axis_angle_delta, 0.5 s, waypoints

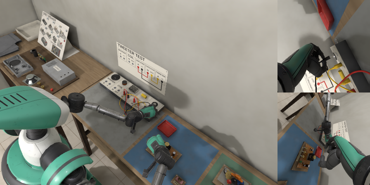R 437 -320 999, 49 0 -87, 15 98 9, 16, tips 17 25 106, 17 69 107, 6 43 74, -10 40 66, -21 39 60. L 680 -63 889, 76 56 -31, -59 81 4, 1, tips 18 -34 106, 19 -56 109, 6 -45 65, -10 -42 58, -21 -41 53. Base. Camera 6 -599 1940, 49 47 -73, 70 -72 1

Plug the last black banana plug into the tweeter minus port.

right position: 0.0 0.0 0.0; gripper: 1.6; thumb: 0.0 0.0 0.0; index: 0.0 0.0 0.0; middle: 0.0 0.0 0.0; ring: 0.0 0.0 0.0; little: 0.0 0.0 0.0
left position: 0.0 0.1 -1.6; rotation: 0.62 0.26 -0.74 0.6; gripper: 0.0; thumb: 0.0 -0.3 -0.2; index: 0.1 0.4 -0.2; middle: 0.0 0.0 0.0; ring: 0.0 0.0 0.0; little: 0.1 0.0 0.0
base: 0.0 0.0 0.0
